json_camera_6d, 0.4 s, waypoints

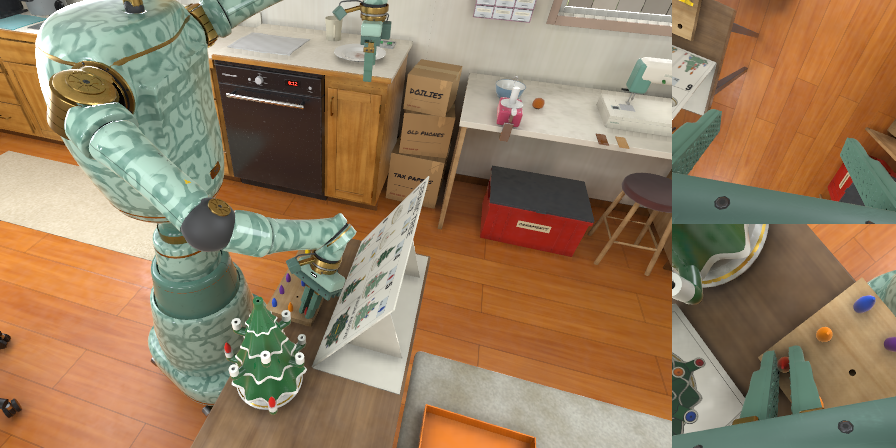R -68 204 978, -32 88 36, -72 -47 51, 11. L 88 -408 1086, -2 76 65, 15 -64 75, 110. Base. Camera 824, 2 -76 -65
{"right": {"position": [-0.068, 0.204, 0.978], "rotation": [-0.616, 0.100, -0.782, -0.722, -0.469, 0.509], "gripper": 0.011}, "left": {"position": [0.088, -0.408, 1.086], "rotation": [-0.989, -0.113, 0.098, 0.148, -0.641, 0.753], "gripper": 0.110}, "base": [0.000, 0.000, 0.000]}

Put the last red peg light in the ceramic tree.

{"right": {"position": [-0.068, 0.195, 0.971], "rotation": [-0.616, 0.100, -0.781, -0.722, -0.469, 0.510], "gripper": 0.008}, "left": {"position": [0.088, -0.408, 1.086], "rotation": [-0.989, -0.113, 0.098, 0.148, -0.641, 0.753], "gripper": 0.110}, "base": [0.000, 0.000, 0.000]}
